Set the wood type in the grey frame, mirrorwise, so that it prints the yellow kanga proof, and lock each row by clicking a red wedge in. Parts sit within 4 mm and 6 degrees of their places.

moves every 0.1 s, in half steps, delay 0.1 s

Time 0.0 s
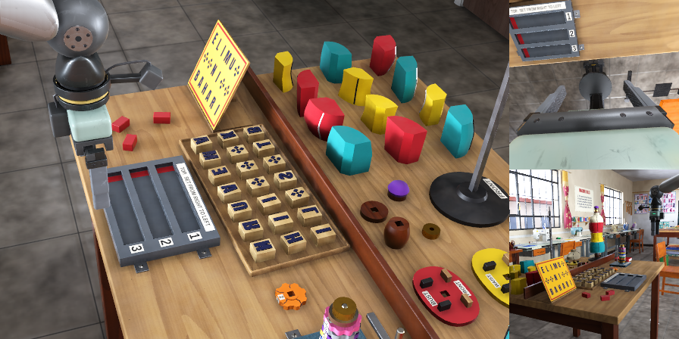C538 R454658434500600500535500406110e372570409

hold
B505500500
B519500500
B534500500
B543500499
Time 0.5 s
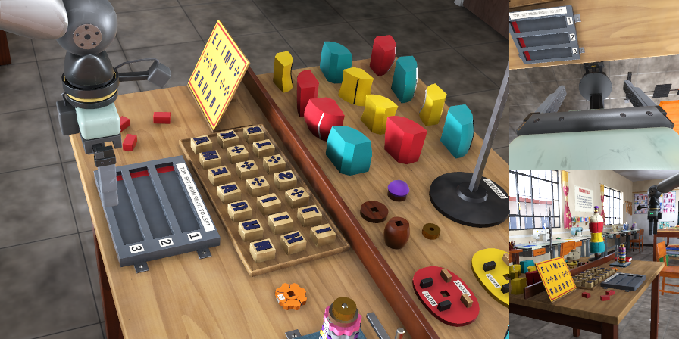C538 R461658437500600500535500406110e379570412

B541500499
B531500500
B514500500
hold
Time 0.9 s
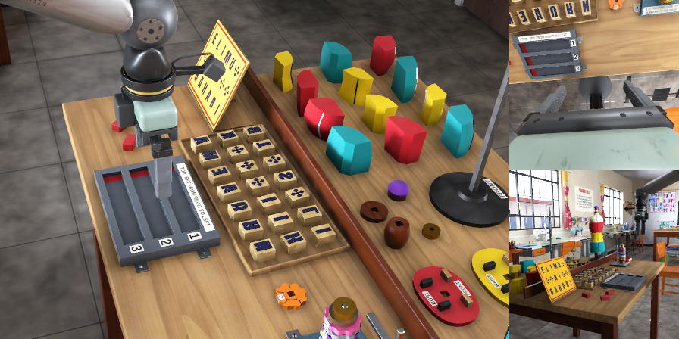C538 R474658442500600500535500406110e392570417

hold
hold
hold
hold
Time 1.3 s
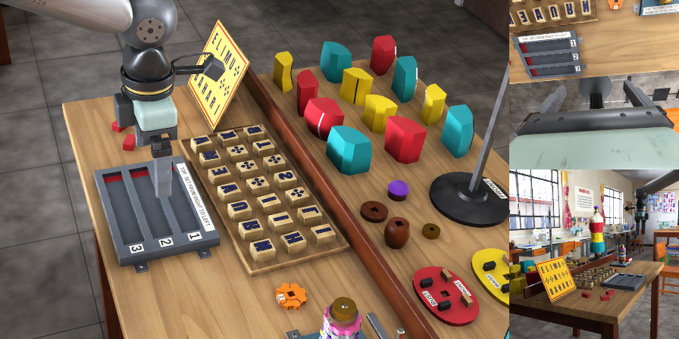C538 R473658441500600500535500406110e391570417

hold
R504508512500508500460
R510520528500518500460
R515536550500530500460
R520548566500542500473
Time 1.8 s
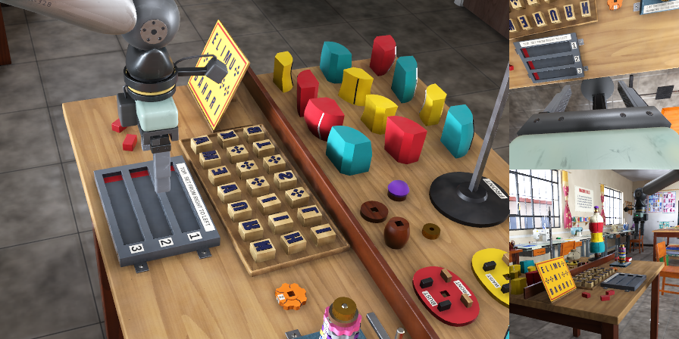C538 R475661446500600500525500403064e396571419

R525556578500550500500
R527558581500552500500
R525558582502552499500
R525558582502554499500
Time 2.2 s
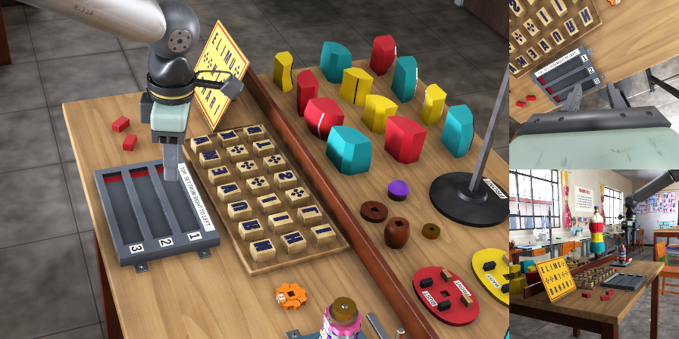C538 R480672461499600500493500400046e406574426

R525558582500554500500
R527558581500552500500
R527558581502552499500
R524558581502554499500
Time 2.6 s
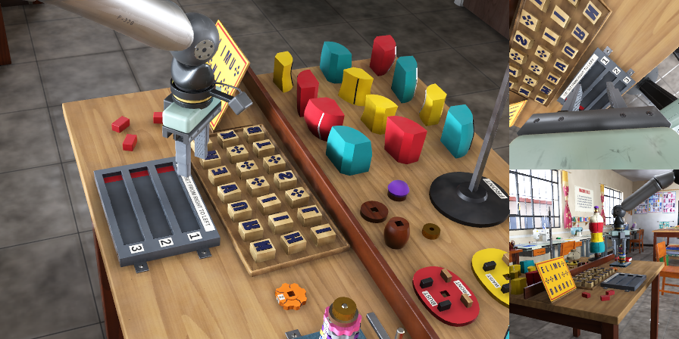C538 R486686481499600500449499414046e421584442

R525558582502554499500
R527558581499552498500
R525554575500548500500
R521546568502544499500
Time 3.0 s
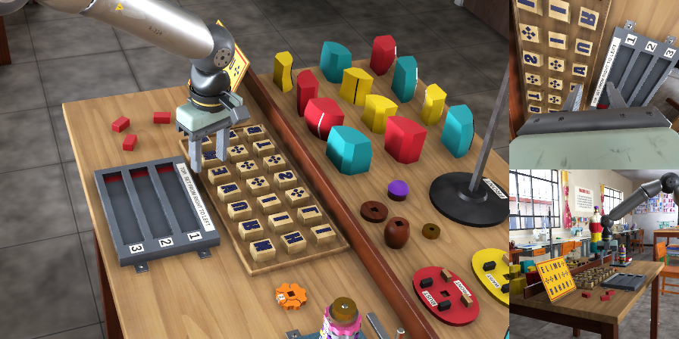C538 R491698497499600500422499438046e427594454

R516534551502534499500
R511526535502522499500
R505514516
R501504504500502500500
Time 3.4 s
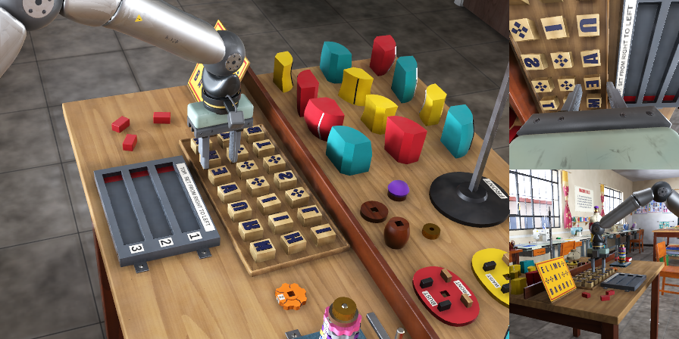C538 R495706509500600500408500460046e431603463

hold
hold
R500522500499496498500
R500542500499494498500
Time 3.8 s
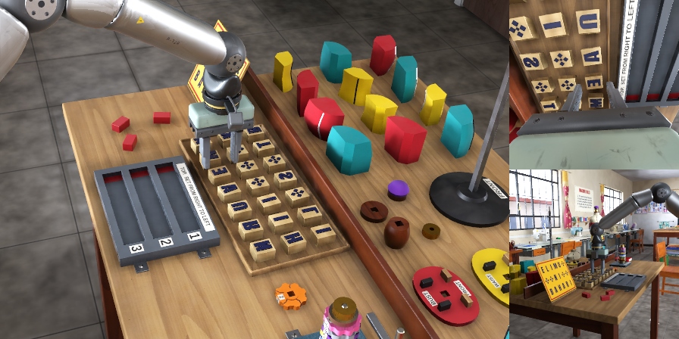C538 R495709510500600500408500460046e431605465

R498540501500496500500
R500524500
R500512500
R500504500
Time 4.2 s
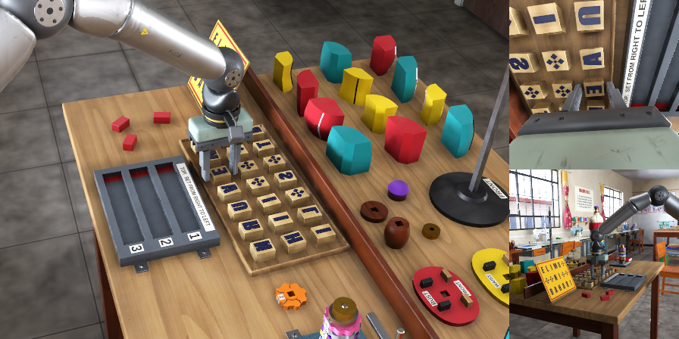C538 R495715510500600500409500459046e433607466

hold
R500500500500498500479
hold
hold
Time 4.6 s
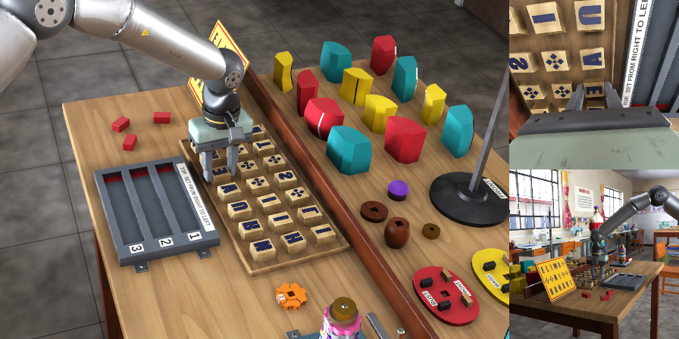C538 R495715510500600500409500458035e433607466

hold
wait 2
R500476500
R499454498
R496448485502502499500
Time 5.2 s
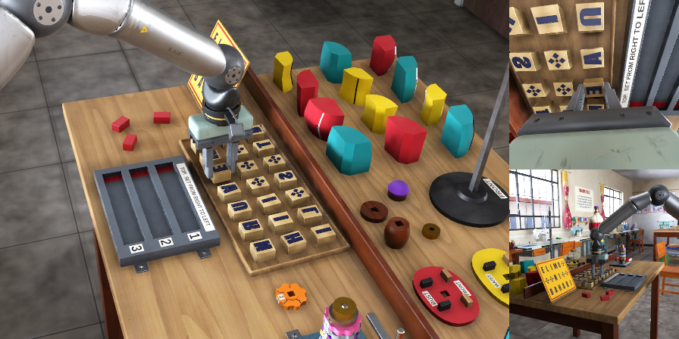C538 R495710510500600500409500458034e431605465

R490454469500502497500
R483466444502504496500
R475480425503504495500
R472490412502504493500
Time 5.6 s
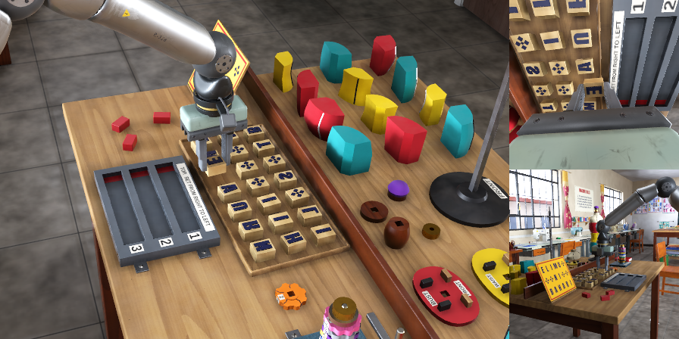C538 R491702498504600502408504460034e425594456

R473496409501506494500
R472504412501506494500
R474508421502504493500
R481514441502504496500
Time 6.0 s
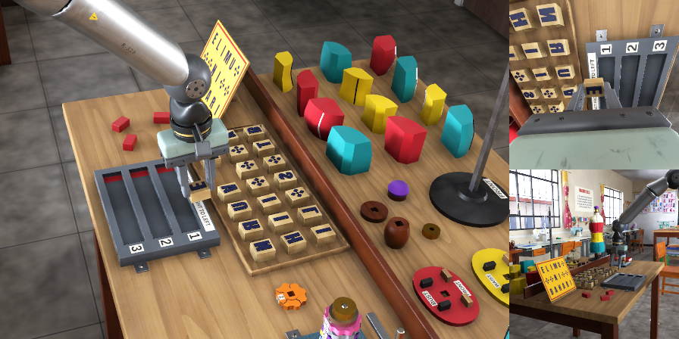C538 R485703479509600503407510464034e419585446

R489518460
R495512481
hold
hold
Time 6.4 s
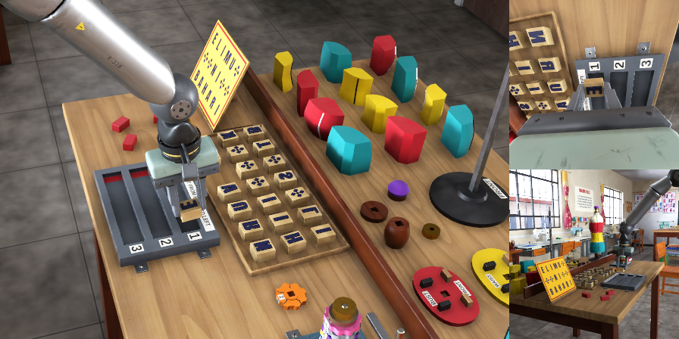C538 R483705474509600503407510465034e418584444

hold
R500518500500500497500
R500534500
R499530498
R496518495500500503500
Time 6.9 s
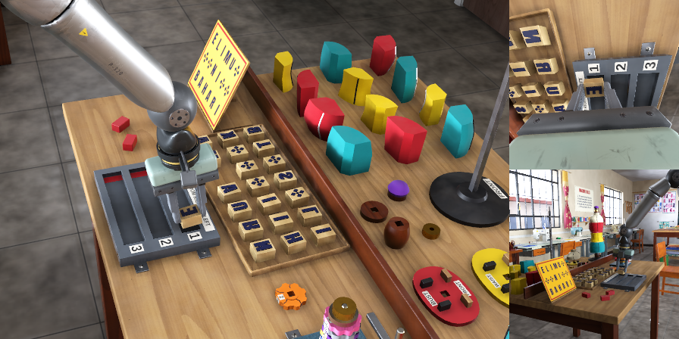C538 R483710474510599503407511465034e420586446

R499514496496500511500
R503514497492500519500
R503512497494500515500
R502506496498500504510
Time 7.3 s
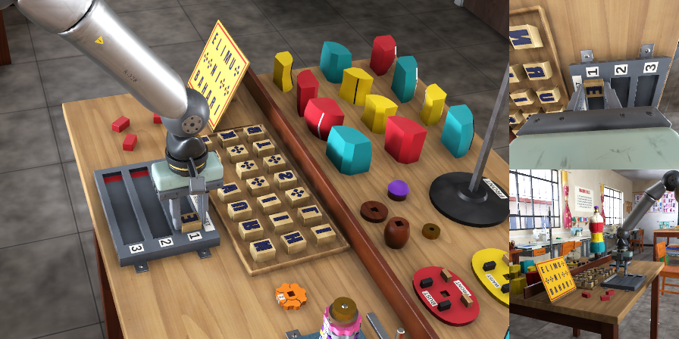C538 R484713473500600500406500465034e425590448

R502502496500500500506
hold
hold
hold
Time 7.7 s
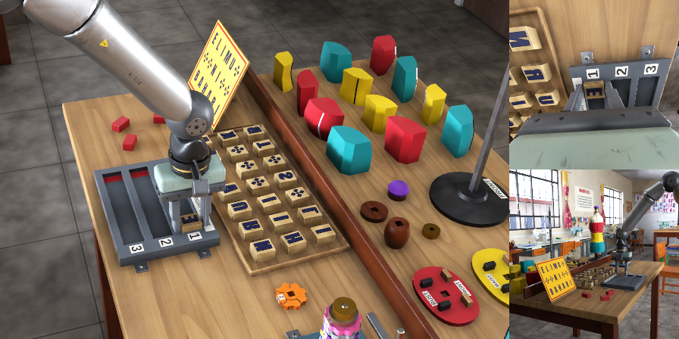C538 R484713472500600500406500465040e426590448

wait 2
R500478500
R503458500
R515454503
R536464507500500500506
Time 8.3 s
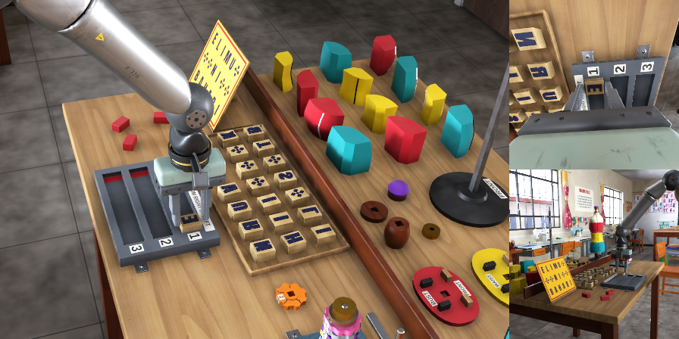C538 R484709472500600500406500465040e424588446

R565476514
R588488519500498500500
R600496522
R606498522500498500500
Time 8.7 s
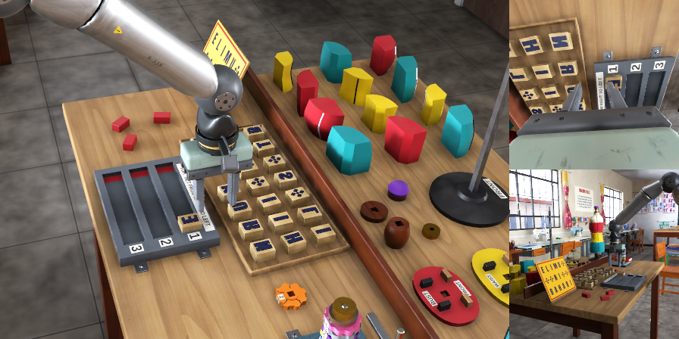C538 R500703476500600500407500464046e432595449

R607500524
R606502522502498499500
R602504521
R592510518502498499500
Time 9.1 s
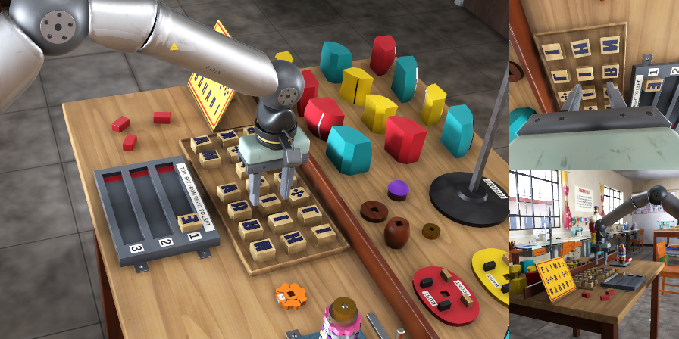C538 R521703480500600500407500463046e444607451

R569516516
R544520510
R522512505
R507504502
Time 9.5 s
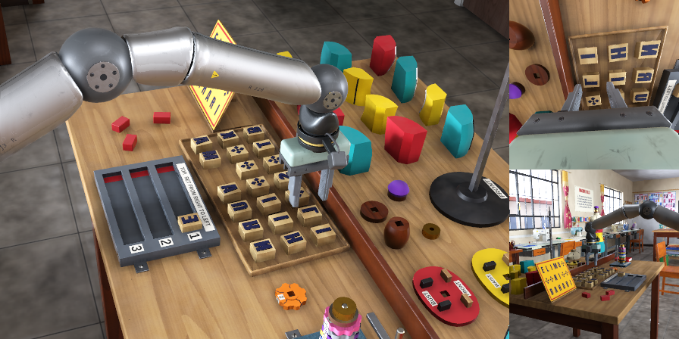C538 R537706483500600500407500462046e455625452

hold
R500500500
R500504500
R500524500500504500500
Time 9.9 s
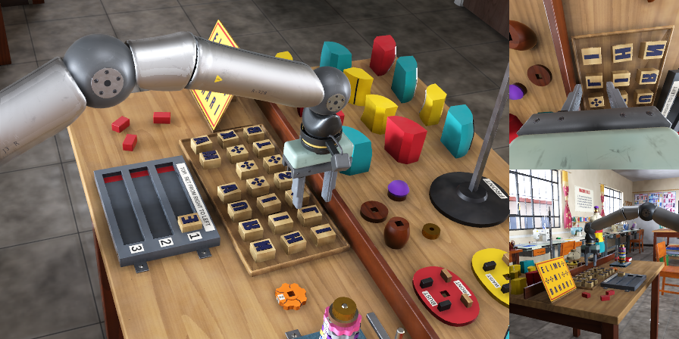C538 R537706484500600500407500462046e455625452

R498542501500506500500
R500538500500504500500
R500524500
R500512500
